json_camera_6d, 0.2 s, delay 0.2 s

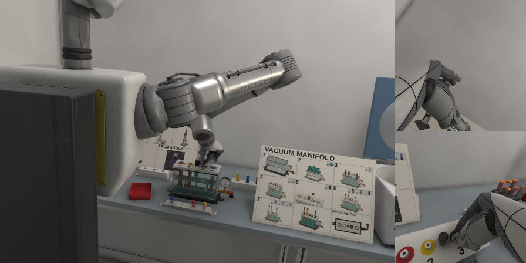R 33 125 1248, -31 77 56, 80 -11 59, 1, tips 16 38 135, 18 62 136, 7 49 67, -11 47 59. L -326 -172 1265, 87 10 48, 33 61 -72, 104, tips 9 10 133, 25 -112 135, 7 -113 135, -11 -113 131. Base. Camera 1416, 7 -96 -27
{"right": {"position": [0.033, 0.125, 1.248], "rotation": [-0.510, -0.632, 0.583, 0.803, -0.105, 0.587], "gripper": 0.001, "thumb": [0.016, 0.038, 0.135], "index": [0.018, 0.062, 0.136], "middle": [0.007, 0.049, 0.067], "ring": [-0.011, 0.047, 0.059]}, "left": {"position": [-0.326, -0.172, 1.265], "rotation": [0.363, -0.783, -0.504, 0.325, 0.614, -0.719], "gripper": 0.104, "thumb": [0.009, 0.010, 0.133], "index": [0.025, -0.112, 0.135], "middle": [0.007, -0.113, 0.135], "ring": [-0.011, -0.113, 0.131]}, "base": [0.000, 0.000, 0.000]}

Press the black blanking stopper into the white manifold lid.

{"right": {"position": [0.033, 0.126, 1.249], "rotation": [-0.510, -0.632, 0.583, 0.802, -0.106, 0.587], "gripper": 0.004, "thumb": [0.016, 0.036, 0.135], "index": [0.018, 0.064, 0.136], "middle": [0.007, 0.049, 0.067], "ring": [-0.011, 0.047, 0.059]}, "left": {"position": [-0.327, -0.172, 1.265], "rotation": [0.363, -0.783, -0.505, 0.325, 0.614, -0.719], "gripper": 0.104, "thumb": [0.009, 0.010, 0.133], "index": [0.025, -0.112, 0.135], "middle": [0.007, -0.113, 0.135], "ring": [-0.011, -0.113, 0.131]}, "base": [0.000, 0.000, 0.000]}
